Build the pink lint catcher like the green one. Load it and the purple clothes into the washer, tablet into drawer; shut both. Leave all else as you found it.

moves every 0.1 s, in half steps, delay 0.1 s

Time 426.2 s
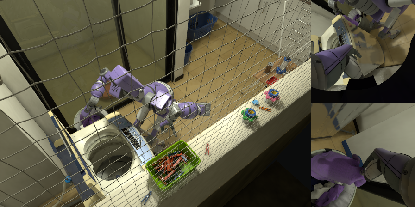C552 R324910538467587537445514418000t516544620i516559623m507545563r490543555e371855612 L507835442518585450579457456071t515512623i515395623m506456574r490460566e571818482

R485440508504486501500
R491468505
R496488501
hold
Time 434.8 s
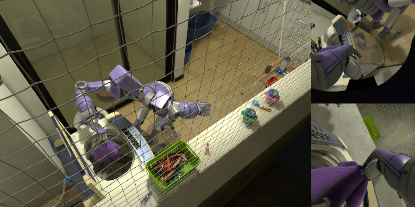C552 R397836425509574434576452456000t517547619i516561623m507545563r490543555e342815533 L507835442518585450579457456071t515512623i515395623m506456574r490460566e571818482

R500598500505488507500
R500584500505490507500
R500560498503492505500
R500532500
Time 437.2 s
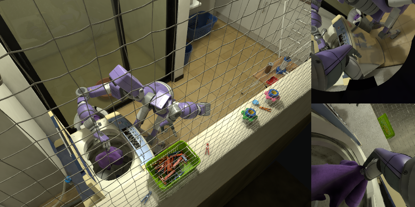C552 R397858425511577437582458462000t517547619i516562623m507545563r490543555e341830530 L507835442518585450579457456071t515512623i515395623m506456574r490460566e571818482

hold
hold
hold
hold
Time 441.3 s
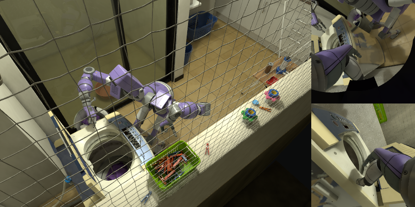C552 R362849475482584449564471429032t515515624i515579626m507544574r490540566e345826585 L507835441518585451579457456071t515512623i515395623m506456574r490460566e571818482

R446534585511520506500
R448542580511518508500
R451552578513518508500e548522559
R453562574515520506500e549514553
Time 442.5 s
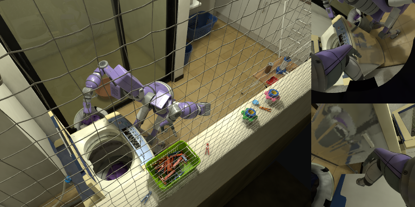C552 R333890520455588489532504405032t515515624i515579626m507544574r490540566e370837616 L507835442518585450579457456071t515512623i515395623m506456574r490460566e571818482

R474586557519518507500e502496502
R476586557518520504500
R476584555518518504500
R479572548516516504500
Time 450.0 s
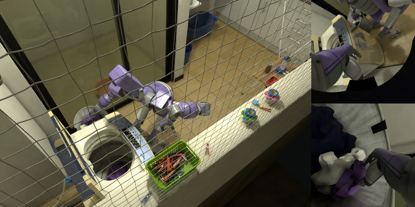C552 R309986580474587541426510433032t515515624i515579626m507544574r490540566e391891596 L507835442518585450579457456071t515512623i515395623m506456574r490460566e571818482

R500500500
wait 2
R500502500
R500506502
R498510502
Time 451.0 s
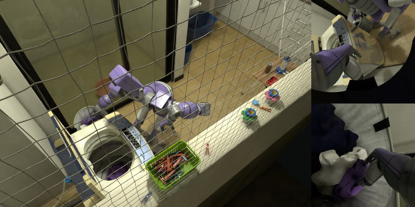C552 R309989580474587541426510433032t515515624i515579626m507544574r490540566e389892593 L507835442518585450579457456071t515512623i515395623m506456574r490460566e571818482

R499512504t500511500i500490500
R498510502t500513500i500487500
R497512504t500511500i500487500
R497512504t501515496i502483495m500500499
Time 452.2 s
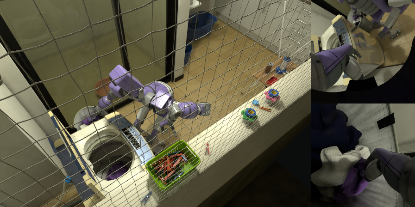C552 R308994581474587541426510433000t515542620i516558622m507544568r490540560e386894588 L507835442518585450579457456071t515512623i515395623m506456574r490460566e571818482

Rm500500497r500501498
Rm500500497r500501498
Ri512451462
Rm500501498r500501499
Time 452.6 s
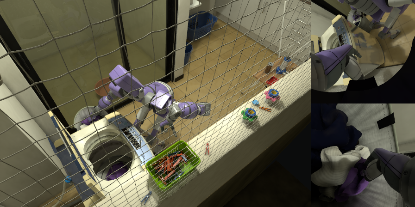C552 R308994581474587541426510433000t515543620i516559623m507544564r490542557e386894588 L507835442518585450579457456071t515512623i515395623m506456574r490460566e571818482

R500496500r500501499
R500474500
R500450500
R500432500
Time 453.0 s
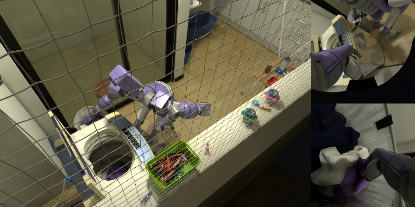C552 R308990581474587542426510433000t515543620i516559623m507545562r490543556e387893591 L507835442519585450579457456071t515512623i515395623m506456574r490460566e571818482

R500420500
R501418496
R501418492
R500412486
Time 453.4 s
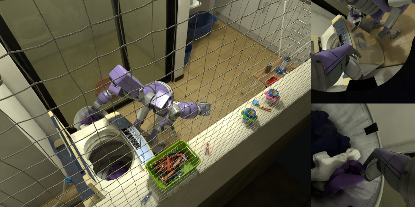C552 R308974581474587541426510433000t515544620i516559623m507545562r490543556e391885603 L507835442519585450579457456071t515512623i515395623m506456574r490460566e571818482

R503406480502500502500
R504398472504500503500
R505396466504500501500
R505394462504500501500e486452528
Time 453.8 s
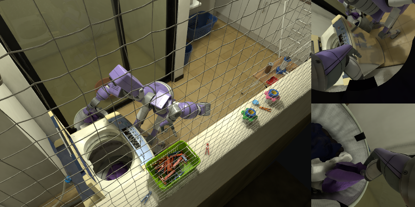C552 R309953576473586543426510433000t515544620i516560623m507545562r490543556e392876612 L507835442519585450579457456071t515512623i515395623m506456574r490460566e571818482

R507398463504500501500e485458522
R505398462504500501500e484464516
R505398464504500503500e482466512
R505396464504500503500e479468509
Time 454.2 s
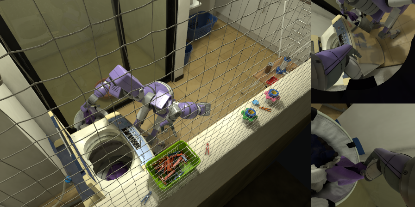C552 R311931568472585545426511433000t515544620i516560623m507545562r490543556e390867617 L507835442519585450579457456071t515512623i515395623m506456574r490460566e571818482

R505400464504500501500
R505398462504500501500
R505402464504500501500
R504422474504500501500
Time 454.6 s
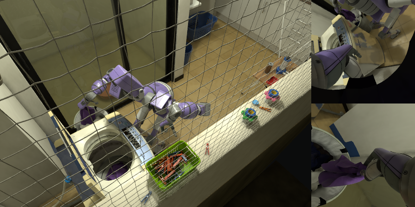C552 R312910561471584547426512433000t515544620i516560623m507545562r490543556e385861618 L507835442519585450579457456071t515512623i515395623m506456574r490460566e571818482

R503442480
R502470488
R501490496
hold
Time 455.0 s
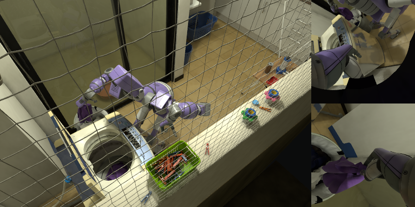C552 R313899557471583548426512433000t515544620i516560623m507545562r490543556e380859617 L507835442519585450579457456071t515512623i515395623m506456574r490460566e571818482

hold
hold
hold
hold
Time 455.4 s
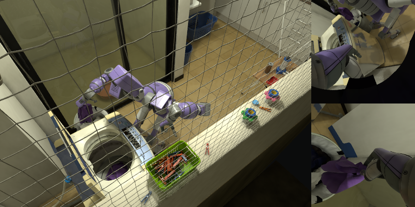C552 R313899557471583548426512433000t515544620i516560623m507545562r490543556e380859617 L507835442518585450579457456071t515512623i515395623m506456574r490460566e571818482

hold
hold
hold
hold
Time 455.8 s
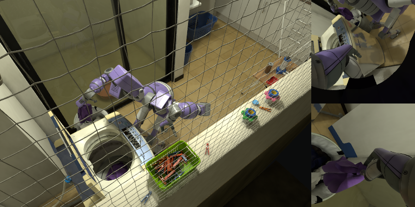C552 R313899557471583548426512433000t515544620i516560623m507545562r490543556e380859617 L507835442518585450579457456071t515512623i515395623m506456574r490460566e571818482

R500496500 L500496500e502494502
R500486500e502498498 L500486500e503482508
R500474500e505494497 L502476502498500502500e505468511
R500466500e505486497 L502466502e505458509
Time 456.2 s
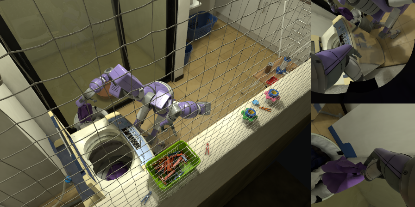C552 R313897557471583548426512433000t515544620i516560623m507545562r490543556e380858616 L507833442518585450579457456071t515512623i515395623m506456574r490460566e571816482

R500456500e503476496 L500456500e503450505
R500448500e501472496 L500448500e500446498
R500444500500500500500e500470498 L500444500e501448494
R500450500e500468498 L500450500e501452494
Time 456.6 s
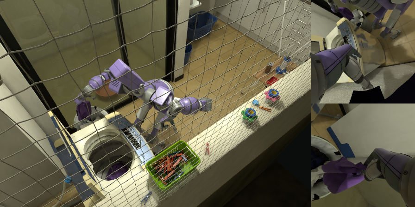C552 R313887557471583548426512433000t515544620i516560623m507545562r490543556e380854616 L507822442518585450579457456071t515512623i515395623m506456574r490460566e572806483

R500452498e498468498 L500454500e501452496
R500454498e498466498 L500454500e501454496
R500456500500500500500e500466498 L500456500e501456496
R500456500e500466498 L500458500e500456498
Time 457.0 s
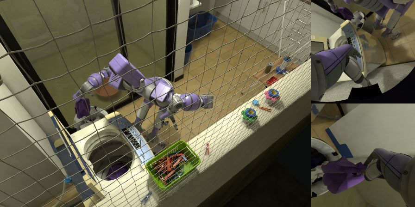C552 R313877557470583548426512433000t515544620i516560623m507545562r490543556e380847615 L507812442518585450579457456071t515512623i515395623m506456574r490460566e572796482

R500454500e500466498 L500456500e501456496
R500456500e498466498 L498456500e501456496
R500456500e498468498 L498456498e501456496
R500460500e499470496 L500458498e501460496
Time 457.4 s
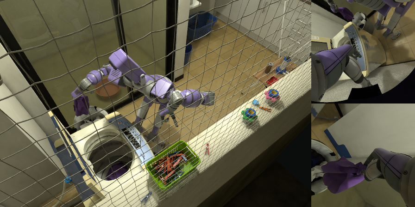C552 R313867557470583547426512433000t515544620i516560623m507545562r490543556e380840614 L507803442518585450579457456071t515512623i515395623m506456574r490460566e572787481

R500458500e501468496 L502458500e501460496
R498454500e501466496 L500456500e501458496
R500454500e499466496 L500454500e501456496
R500456500e501468496 L500456500e501458496
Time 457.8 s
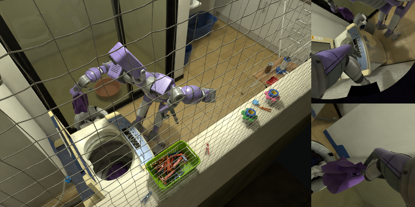C552 R313858557470583547426512433000t515544620i516560623m507545562r490543556e380833614 L507793442518585450579457456071t515512623i515395623m506456574r490460566e572778480

R500460500e503468496 L500460500e500458498
R500464500e505468497 L500466500e504454503
R502476500e505476497 L498476500e503460505
R502488500e505490495 L498486500e502474502
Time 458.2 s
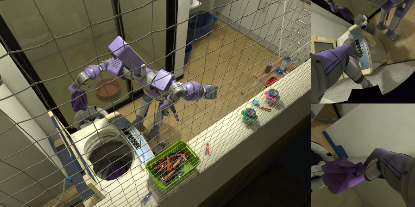C552 R313850557470583547426512433000t515544620i516560623m507545562r490543556e381826613 L507785442518585450579457456071t515512623i515395623m506456574r490460566e573769480

Re503502496 L500496498500500498500e500492500
hold
hold
hold
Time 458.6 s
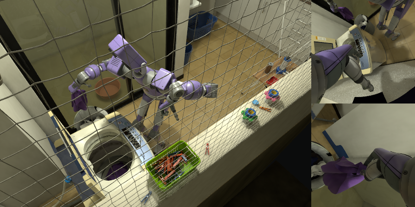C552 R313850558471583547426512433000t515544620i516560623m507545562r490543556e381826612 L507785441519585450579457456071t515512623i515395623m506456574r490460566e573766480

hold
hold
hold
hold
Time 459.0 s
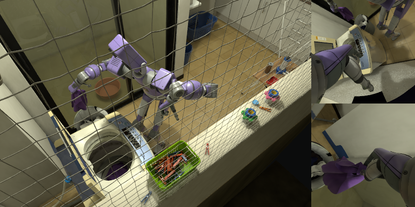C552 R313850557470583547426512433000t515544620i516560623m507545562r490543556e381825612 L507785441519585450579457456071t515512623i515395623m506456574r490460566e573766480

hold
hold
hold
hold
hold
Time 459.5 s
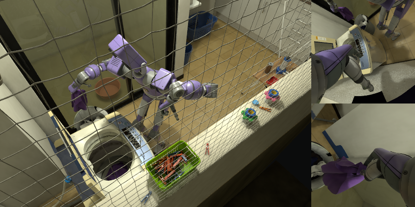C552 R313849557470583547426512433000t515544620i516560623m507545562r490543556e381825612 L507785441519584450579457456071t515512623i515395623m506456574r490460566e573766480

hold
hold
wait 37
R504478484492498499500
R508454469482496499500
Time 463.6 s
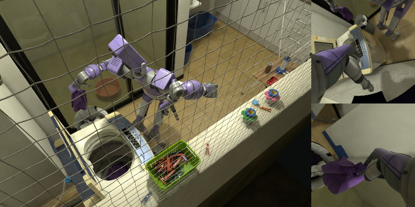C552 R313849557470583547426512433000t515544620i516560623m507545562r490543556e381825612 L507785441519584450579457456071t515512623i515395623m506456574r490460566e573766480

R513430453472496500500
R514420443468494499500
R515412439464494501500
R517410440462494501500
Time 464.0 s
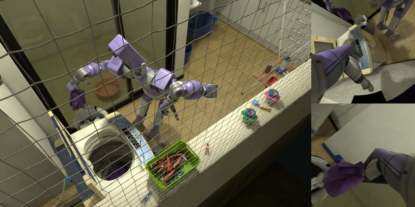C552 R315837548470590531429500430000t515544620i516560623m507545562r490543556e378826609 L507785441519584450579457456071t515512623i515395623m506456574r490460566e573766480

R517412440462492501500
R517412438464492501500
R517414440464494499500
R515414439462494499500t509540468
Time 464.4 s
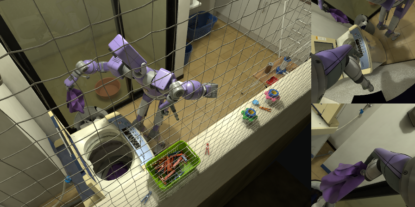C552 R319818534468595503433480429000t515545619i516561623m507545562r490543556e371825603 L507785441519584450579457456071t515512623i515395623m506456574r490460566e573766480

R515414439462492501500
R517412438462492501500
R519416436462492501500
R521420434465490501500
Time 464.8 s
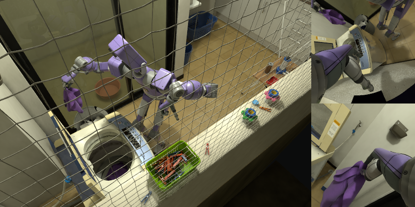C552 R323799520470592476436462434000t514546619i516561623m507545562r490543556e363820597 L507785441519584450579457456071t515512623i515395623m506456574r490460566e573766480

R526426429467486503500
R535432424471484504500
R543444421477480507500
R552454418482476510500i513448461
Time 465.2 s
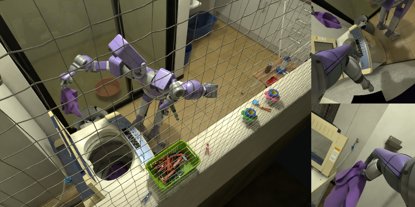C552 R329783504472584453442446439000t514547619i516562623m507545562r490543556e356812593 L507785441519584450579457456071t515512623i515395623m506456574r490460566e573766480

R558468415488472512500
R563478414492468513500e476444483
R567488414498466514500e475460464
R569496415502466516500e474494430
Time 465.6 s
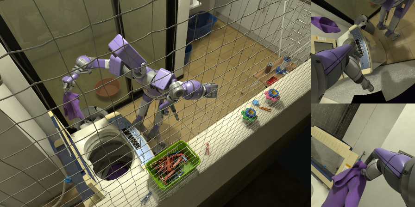C552 R341775486476577441459437434000t514547619i516562623m507545562r490543556e351800590 L507785441519584450579457456071t515512623i515395623m506456574r490460566e573766480

R571500415503466519500
R575502414505466519500
R575498416505466519500 L500500500
R575498414505466519500
